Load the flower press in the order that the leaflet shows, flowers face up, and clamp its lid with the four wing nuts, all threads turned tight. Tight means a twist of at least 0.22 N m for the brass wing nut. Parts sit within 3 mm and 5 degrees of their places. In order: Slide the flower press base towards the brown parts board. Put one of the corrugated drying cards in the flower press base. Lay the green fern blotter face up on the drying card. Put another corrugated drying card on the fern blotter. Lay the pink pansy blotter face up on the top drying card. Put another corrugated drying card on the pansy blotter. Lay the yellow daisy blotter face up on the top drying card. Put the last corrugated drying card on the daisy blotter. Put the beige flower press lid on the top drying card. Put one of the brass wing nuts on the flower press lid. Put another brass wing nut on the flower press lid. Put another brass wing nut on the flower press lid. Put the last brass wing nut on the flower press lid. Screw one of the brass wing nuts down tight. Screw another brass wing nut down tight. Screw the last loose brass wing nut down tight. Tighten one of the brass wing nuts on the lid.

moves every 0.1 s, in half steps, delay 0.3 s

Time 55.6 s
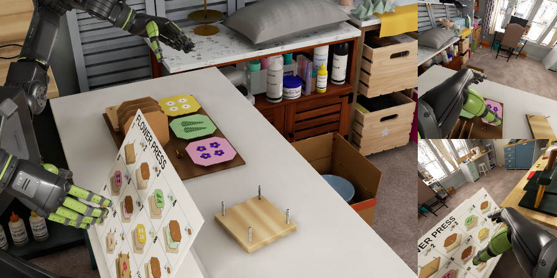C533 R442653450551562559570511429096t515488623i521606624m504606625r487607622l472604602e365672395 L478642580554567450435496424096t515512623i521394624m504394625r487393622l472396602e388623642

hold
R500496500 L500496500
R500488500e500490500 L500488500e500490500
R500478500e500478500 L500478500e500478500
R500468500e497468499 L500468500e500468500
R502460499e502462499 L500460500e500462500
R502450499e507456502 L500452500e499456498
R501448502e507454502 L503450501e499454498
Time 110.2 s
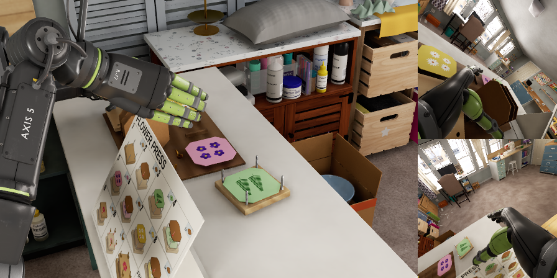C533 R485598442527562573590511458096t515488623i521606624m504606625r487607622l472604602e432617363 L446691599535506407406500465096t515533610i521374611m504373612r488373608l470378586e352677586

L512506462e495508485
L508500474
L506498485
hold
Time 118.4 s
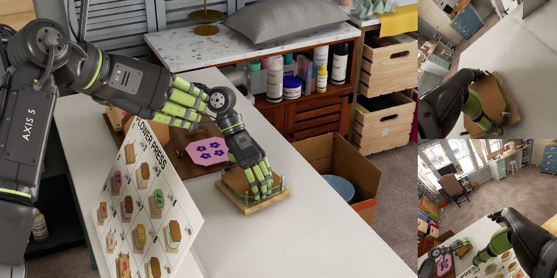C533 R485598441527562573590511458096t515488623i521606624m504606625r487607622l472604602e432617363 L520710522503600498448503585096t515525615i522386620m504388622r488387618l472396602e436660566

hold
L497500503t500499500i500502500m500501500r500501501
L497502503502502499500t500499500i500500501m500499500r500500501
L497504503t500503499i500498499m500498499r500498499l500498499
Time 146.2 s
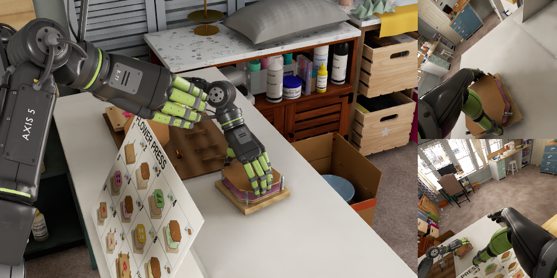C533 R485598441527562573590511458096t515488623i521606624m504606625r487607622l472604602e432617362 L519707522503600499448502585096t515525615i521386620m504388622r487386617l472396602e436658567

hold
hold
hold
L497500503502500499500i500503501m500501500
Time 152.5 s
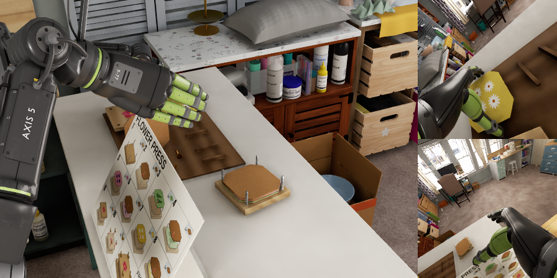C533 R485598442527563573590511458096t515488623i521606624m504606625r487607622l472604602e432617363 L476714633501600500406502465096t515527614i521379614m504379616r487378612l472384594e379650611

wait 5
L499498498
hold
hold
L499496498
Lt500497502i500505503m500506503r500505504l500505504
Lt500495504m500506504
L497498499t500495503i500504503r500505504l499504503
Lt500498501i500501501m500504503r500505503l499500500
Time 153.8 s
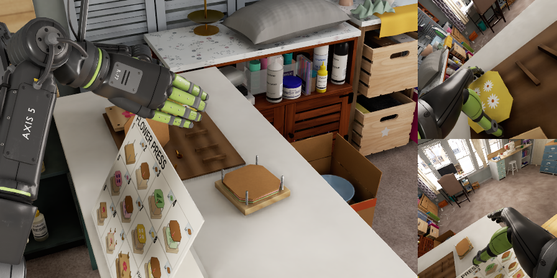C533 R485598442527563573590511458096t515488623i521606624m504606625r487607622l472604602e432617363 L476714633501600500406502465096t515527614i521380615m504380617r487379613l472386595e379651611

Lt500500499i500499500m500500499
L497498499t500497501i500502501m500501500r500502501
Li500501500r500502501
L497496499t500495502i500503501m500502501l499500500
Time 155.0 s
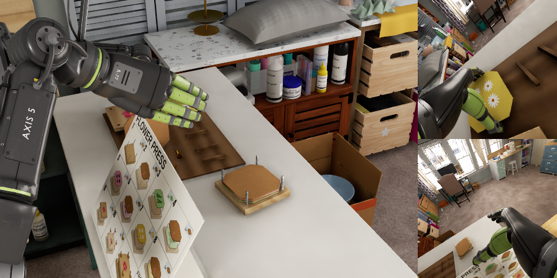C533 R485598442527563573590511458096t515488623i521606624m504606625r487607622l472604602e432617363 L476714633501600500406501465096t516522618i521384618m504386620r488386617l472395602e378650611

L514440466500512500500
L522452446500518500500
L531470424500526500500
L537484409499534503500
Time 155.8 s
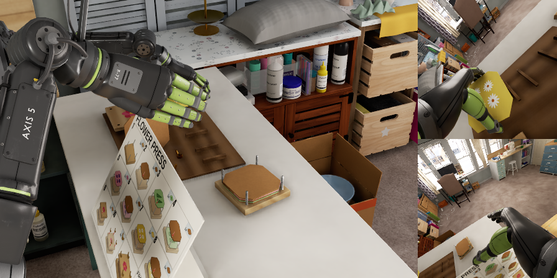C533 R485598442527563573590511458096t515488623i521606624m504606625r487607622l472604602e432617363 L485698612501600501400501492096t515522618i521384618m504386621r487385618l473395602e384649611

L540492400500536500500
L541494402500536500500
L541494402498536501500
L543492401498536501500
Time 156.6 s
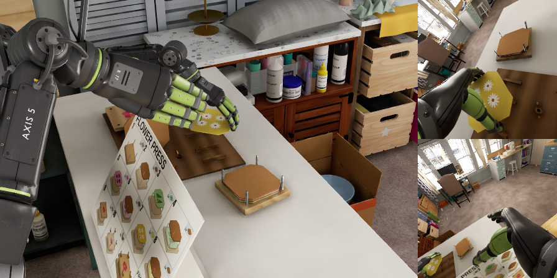C533 R485598441527563573590511458096t515488623i521606624m504606625r487607622l472604602e432617363 L504696569500600500411500545096t516521617i521384618m504385620r487385617l473395602e410657598

L541492402500536500500
L541494404500536500500
L542494406500534500500
L538498411500532500500
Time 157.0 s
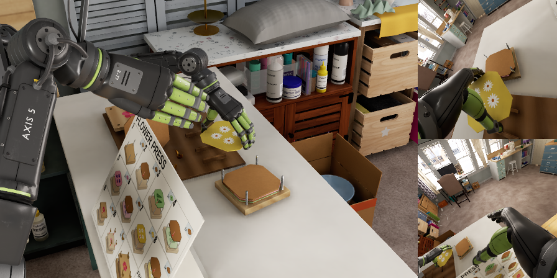C533 R485598441527563573590511458096t515488623i521606624m504606625r487607622l472604602e432617363 L512695550500600500424500564096t515521617i521384618m504385620r487385617l473395602e425657586

L531504428500528500500
L523514448500520500500
L511516471499512498500
L502514489
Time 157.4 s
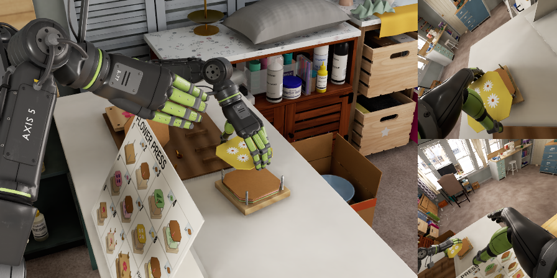C533 R485598441527562573590511458096t515488623i521606624m504606625r487607622l472604602e432617362 L521695530499600500442499582096t515521617i521384618m504385620r487385617l473395602e438652570

L499506498
hold
L498498501
Lt500499501i500504502r500503501
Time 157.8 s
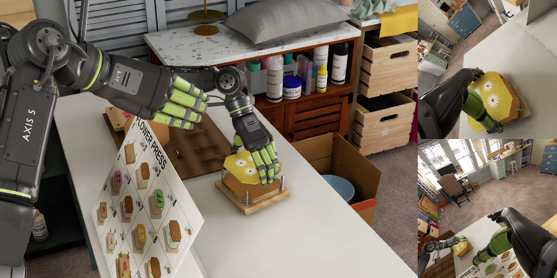C533 R485598441527562573590511458096t515488623i521606624m504606625r487607622l472604602e432617363 L523698524500600500449500586096t515521617i521384618m504385620r487385617l472395602e441652564

hold
hold
L497498503
L496498506
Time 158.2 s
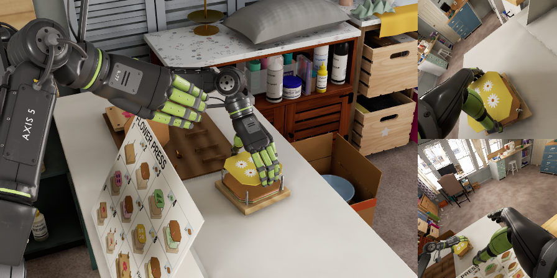C533 R485598441527562573590511458096t515488623i521606624m504606625r487607622l472604602e432617362 L523699524500600500449500586096t516522617i521384618m504385620r487385617l472395602e441652564

hold
hold
hold
L498500501500502500500
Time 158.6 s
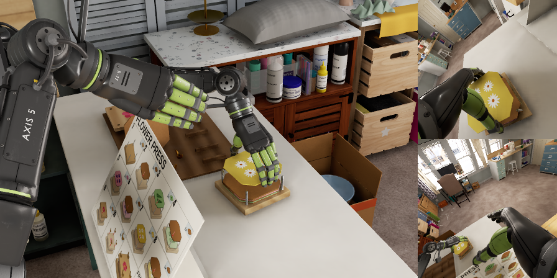C533 R485598441527562573590511458096t515488623i521606624m504606625r487607622l472604602e432617362 L523699524500600500449500586096t516523617i521384618m504386620r487386617l472395602e440652565

L498504501497504499500
L496514499496504499500
L494524502496504499500
L494530502
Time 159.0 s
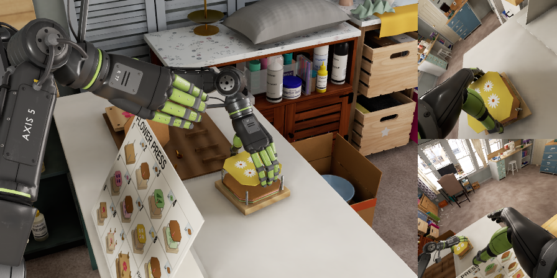C533 R485598441527562573590511458096t515488623i521606624m504606625r487607622l472604602e432617362 L523700524500600499450501587096t516523617i521384618m504386620r487386617l472395602e441652564

L496532501497502499500t498498500i501503501r500502501
L496530501
L497524503
L497514503
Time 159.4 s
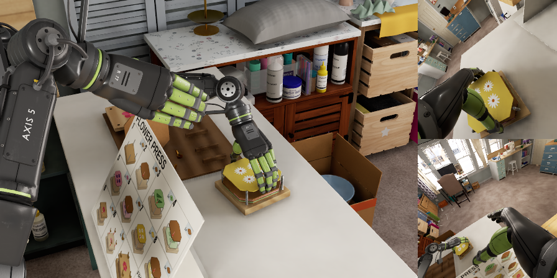C533 R485598441527562573590511458096t515488623i521606624m504606625r487607622l472604602e432617362 L523706524500600497452503588096t516522617i521384618m504386620r487386617l472395602e440654562

L496506501
L498504501
L498502501
hold
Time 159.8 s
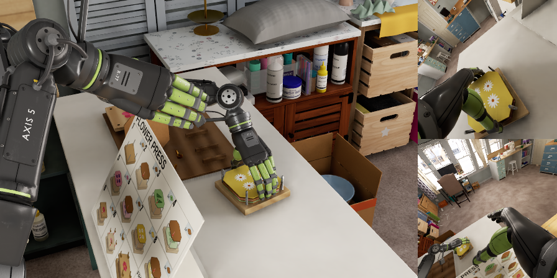C533 R485598441527562573590511458096t515488623i521606624m504606625r487607622l472604602e432617362 L523709524501600497452503588096t515522617i522384618m504385620r487385617l472395602e440655561

hold
L496502501t498499500i499502501
L496504501t500499500i500501500m500501500r500501500l500499500
L497504503t499501499i500499499m500499499r500499499
L496502501497500499500t502504498i501497498m500497498r500497498l500497498
Lt499504498i500496497m500496497r500496498l500496497
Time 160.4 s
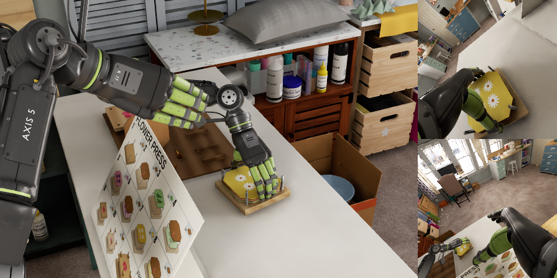C533 R485598441527562573590511458096t515488623i521606624m504606625r487607622l472604602e432617363 L523710524501600497452503588096t515522617i521384618m504385620r487385617l472394601e440655561

Lt497503498i500497498m500497498r500497498l500497498
L499498503t499501499i500499500m500497498r500496497l500495496
Lt500501499l500492494
Ll500494495
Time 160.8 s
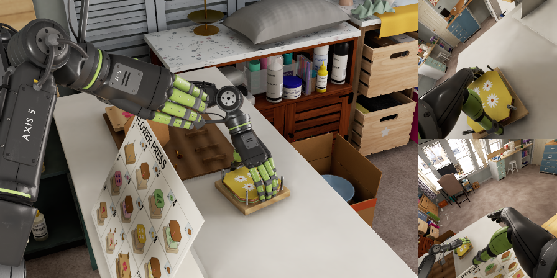C533 R485598441527562573590511458096t515488623i521606624m504606625r487607622l472604602e432617363 L523711524501600496452504588096t516526615i522380615m504381617r487382615l472392600e440656561

Ll499495496
L496496501t501505497i500495495m500495495r500495495l498492492
L496486501t501506496l498494494
L496472501i499495496m500495497l499496495
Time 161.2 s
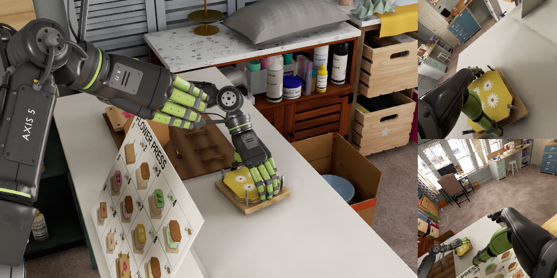C533 R485598441527562573590511458096t515488623i521606624m504606625r487607622l472604602e432617362 L523711524501600496452504588096t515526615i522380615m504379616r487378612l472385594e440655561

L496446501500498500500t500502498m500498499
L493428504498496501500e500480532
L484418514494494502500
L473418526489488506500
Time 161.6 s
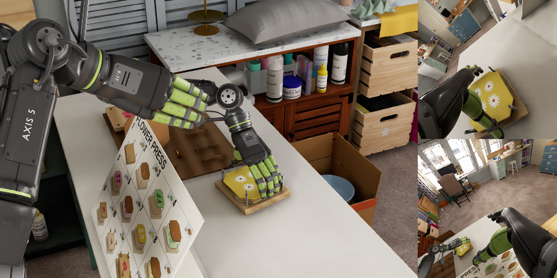C533 R485598441527562573590511458096t515488623i521606624m504606625r487607622l472604602e432617362 L523707524501600496452504588096t515532611i521374611m504374612r487374608l471379588e439655563

L460430539482482508500
L449442549478478510500
L443446555474476511500
L441448558473474509500
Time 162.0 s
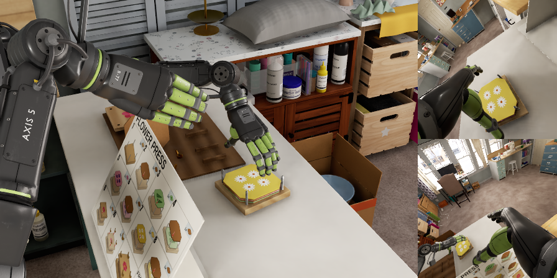C533 R485598441527562574590511458096t515488623i521606624m504606625r487607622l472604602e432617362 L519690528499600491446507584096t515532610i521374610m504373611r487374608l471380590e435653575

L441454558473474509500
L441458558472474512500
L441468558472474512500
L440478558474474511500
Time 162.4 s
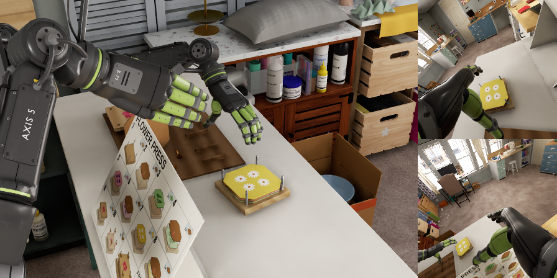C533 R485598441527562573590511458096t515488623i521606624m504606625r487607622l472604602e432617362 L507678539497596473431517570096t515532610i521374610m504373611r487374608l471380590e421657589

L440488558474476511500
L440496558472476512500
L440500558472474512500
L440502558474474511500
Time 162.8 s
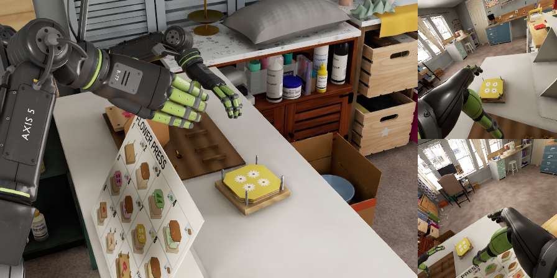C533 R485598441527562573590511458096t515488623i521606624m504606625r487607622l472604602e432617362 L494672551497588453417523551096t515532610i521374610m504373611r487374608l471380590e404659599

L440502558474474511500
L439502557474474511500
L441502556474474511500
L441504556474476511500
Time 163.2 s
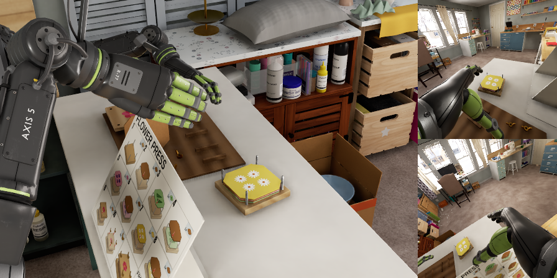C533 R485598442527562573590511458096t515488623i521606624m504606625r487607622l472604602e432617362 L480672565502576434406524525096t515532610i521374610m504373611r487374608l471380589e384659606

L440508554473476509500
L438512555474474511500
L440516554474474511500
L440518554474476511500
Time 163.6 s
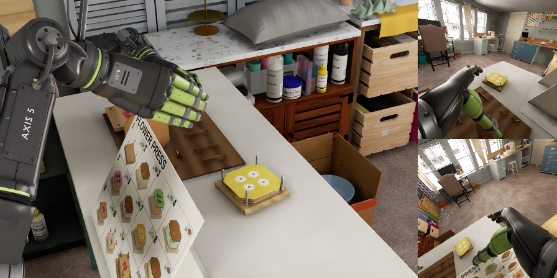C533 R485598442527562573590511458096t515488623i521606624m504606625r487607622l472604602e432617363 L469672576509564424402521505096t515532610i521374610m504373611r487374608l471380589e365657607

L438520553474476511500
L439520550473476509500
L450526540473478507500
L462532524472482505500
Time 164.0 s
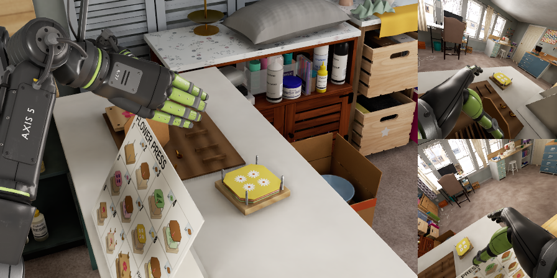C533 R485598442527562573590511458096t515488623i521606624m504606625r487607622l472604602e432617363 L457675588521549416402512482096t515532610i521374610m504373611r487374608l471380589e350659602

L480538498468490500500
L496546476466494494500e502544461
L508546461470498491500
L513542458474500492500
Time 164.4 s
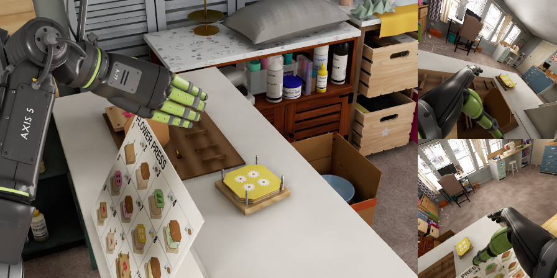C533 R485598442527562573590511458096t515488623i521606624m504606625r487607622l472604602e432617363 L447681595533532411406502466096t515532610i521374610m504373611r487374608l471380589e343666594

L512530466481500494500
L506518479488500496500
L501508491495500497500
hold
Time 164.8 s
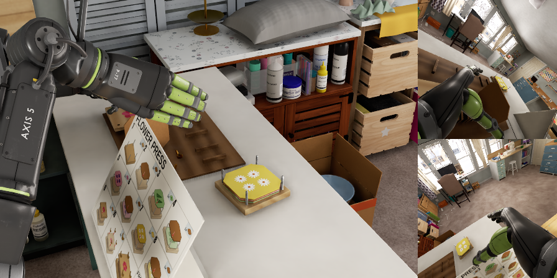C533 R485598442527563573590511458096t515488623i521606624m504606625r487607622l472604602e432617363 L449689587535510407407500464096t515532610i521374610m504373611r487374608l471380589e346675586

hold
hold
hold
L500500500
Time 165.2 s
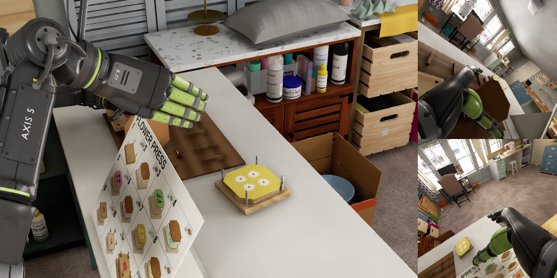C533 R485598442527562573590511458096t515488623i521606624m504606625r487607622l472604602e432617363 L450691586536506407407500464096t515532610i521374610m504373611r487374608l471379589e347676584

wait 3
L505500490
L510504480
L514506468
L518506458498502501500
L518506458
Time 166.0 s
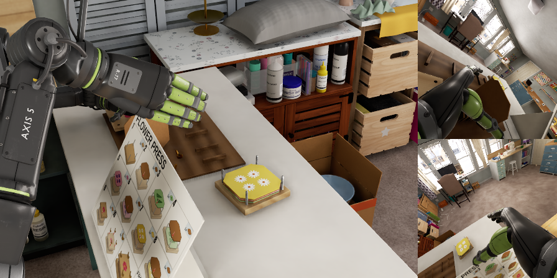C533 R485598442527562573590511458096t515488623i521606624m504606625r487607622l472604602e432617363 L451692584536506407407500464096t515532610i521374610m504373611r487374608l471379588e348677584

L514504466
L509500478
L504498488
L500498494
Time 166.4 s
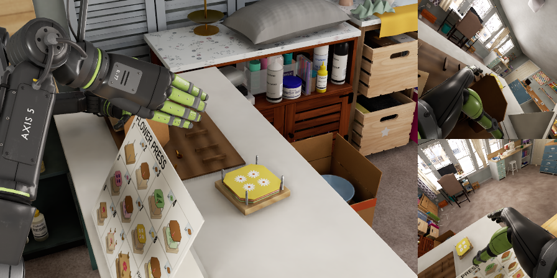C533 R485598441527562573590511458096t515488623i521606624m504606625r487607622l472604602e432617363 L455693575535506406406500465096t515532610i521374610m504373611r487374608l471379588e349679581

hold
hold
hold
Lt500494505i500513509m500512509r501510509l501511510
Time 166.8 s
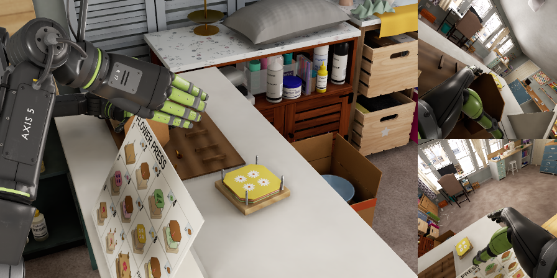C533 R485598441527562573590511458096t515488623i521606624m504606625r487607622l472604602e432617363 L455693574535506406406500465096t515532610i521374610m504373611r487374608l471379588e349680580

L499498503502500499500t500488508
Li500513509m500512509r500511508l501506505
L499498503t500494504i500502502m500505503r500507504l500502502
L499498503t500504498i500501500m500500499r500506503l500501501
L499498503t500503498i500504501r500501500
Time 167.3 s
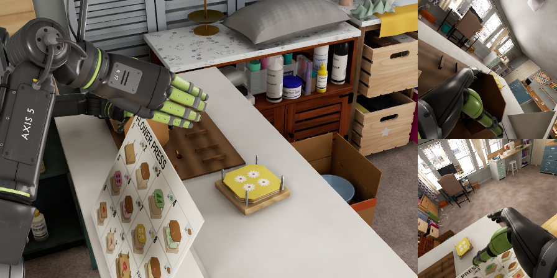C533 R485598441527562573590511458096t515488623i521606624m504606625r487607622l472604602e432617363 L455693574535506407406500465096t515525616i521384618m504385620r488383616l472391599e349680580

Lt500501498i500503501m500499499
L498498501t500497501i500504502m500502502r500501500l500502502
L498498501r500499500
Lt500497502i500504502m500503502l500502501
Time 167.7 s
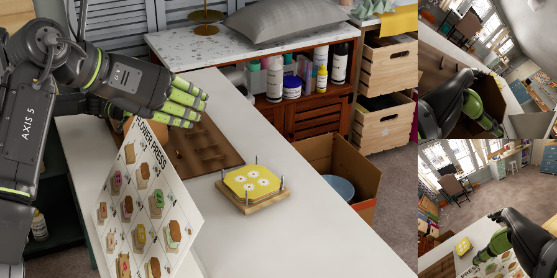C533 R485598441527562573590511458096t515488623i521606624m504606625r487607622l472604602e432617363 L455693575535507407406500465096t515528614i521386619m504385620r488386617l472392600e349680581

Li500505502m500503501r500499500l500502501
Lt499497501i500506503m500503501r500501500
L500496500
L500488500t499499500i500505502
L499476498
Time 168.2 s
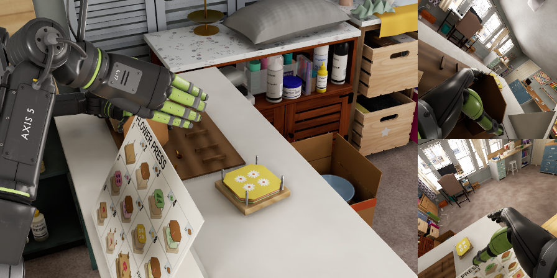C533 R485598441527562573590511458096t515488623i521606624m504606625r487607622l472604602e432617363 L455693575535506407406500465096t516524616i521386620m504388622r488386617l472395602e349680581

L497462503504500501500
L495452510512500504500e481464538
L492450520522502507500
L491456529527502510500
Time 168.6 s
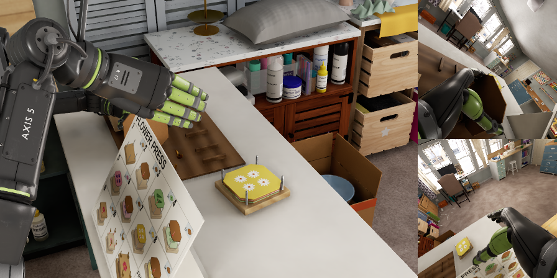C533 R485598441527562573590511458096t515488623i521606624m504606625r487607622l472604602e432617363 L455688575535508407406500465096t515525615i521386620m504388622r488386617l472395602e347678582

L490462533531500511500
L491466530535502509500
L501466516534506506500
L516466499530512502500
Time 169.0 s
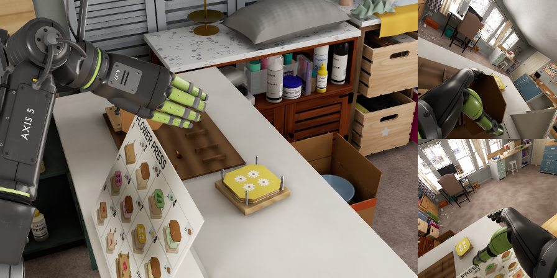C533 R485598442527562573590511458096t515488623i521606624m504606625r487607622l472604602e432617363 L453680581533528410406500465096t515525615i521386620m504388622r488386617l472395602e343666593

L531470479528518497500
L545476464527522493500e553464543
L550484456527526491500
L552490453527526491500
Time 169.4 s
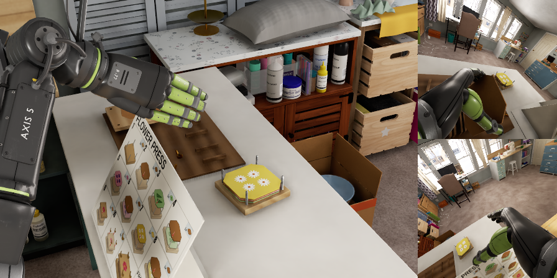C533 R485598442527562573590511458096t515488623i521606624m504606625r487607622l472604602e432617363 L457674580524551417403507476096t515525615i521386620m504388622r488386617l472395602e346656603

L554494452525526492500
L553494450525526492500
L553494450527526491500
L552494449526526489500
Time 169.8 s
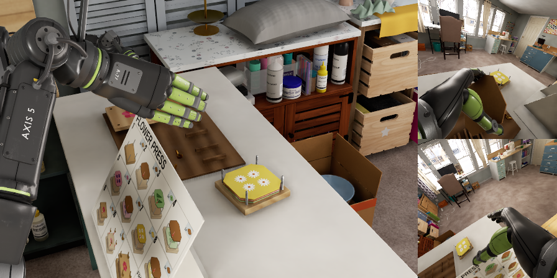C533 R485598442527563573590511458096t515488623i521606624m504606625r487607622l472604602e432617363 L467672571513563424401515496096t515525615i521386620m504388622r488386617l472395602e362650610

L552496447524526490500
L552496447524528490500
L552494447527528491500
L552496447527526491500
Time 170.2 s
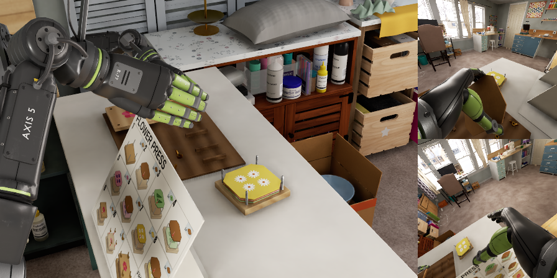C533 R485598442527563573590511458096t515488623i521606624m504606625r487607622l472604602e432617363 L478672560503576435404520519096t515525615i521386620m504388622r488386617l472395602e380654609

L552502447524526490500
L550510447524526490500
L550518449526526489500
L550526449526528489500
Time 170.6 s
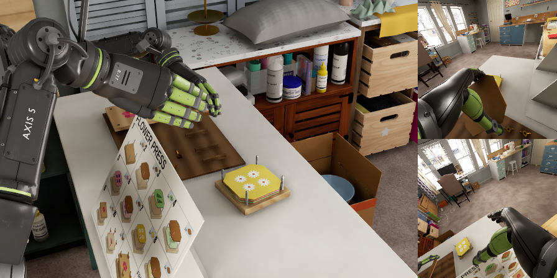C533 R485598441527563573590511458096t515488623i521606624m504606625r487607622l472604602e432617363 L490673550496587451412520542096t515525615i521386620m504388622r488386617l472395602e400657602

L550532449525528492500
L548536450525526492500
L548536450526526489500
L548536450526526489500
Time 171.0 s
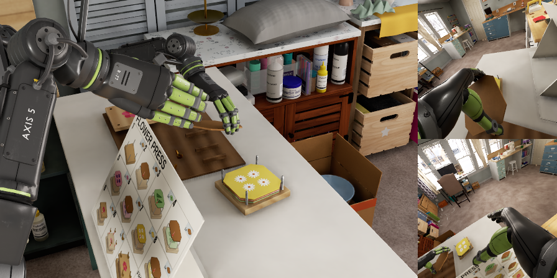C533 R485598441527563573590511458096t515488623i521606624m504606625r487607622l472604602e432617363 L501679539494595469424516563096t515525615i521386620m504388622r488386617l472395602e417657592

L547536450526526489500
L545538453524524490500
L538540462518520492500
L526538472515516493500
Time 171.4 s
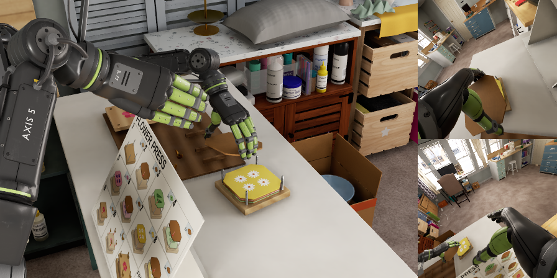C533 R485598441527562573590511458096t515488623i521606624m504606625r487607622l472604602e432617363 L512688528496599488439507579096t515525615i521386620m504388622r488386617l472395602e431655579

L514532485509510495500
L506520494503504497500
L500510500
hold
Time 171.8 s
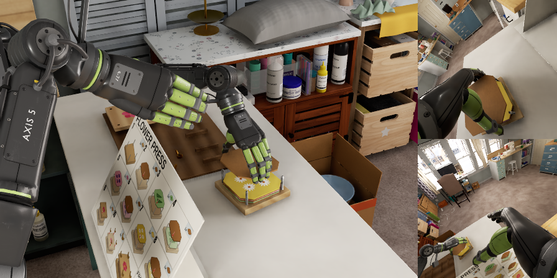C533 R485598441527562573590511458096t515488623i521606624m504606625r487607622l472604602e432617363 L519697522500600500450500586096t515525615i521386620m504388622r488386617l472395602e438653569

hold
hold
hold
hold
L497498503
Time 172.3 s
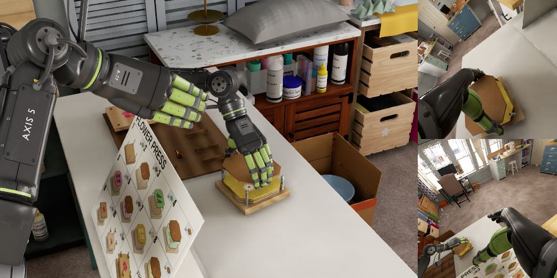C533 R485598441527562573590511458096t515488623i521606624m504606625r487607622l472604602e432617363 L519698521500600500450501586096t515525615i521386620m504388622r488386617l472395602e438654568

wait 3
L498500501
L498504501501500497500
L497512503501498496500
L497520505500498494500
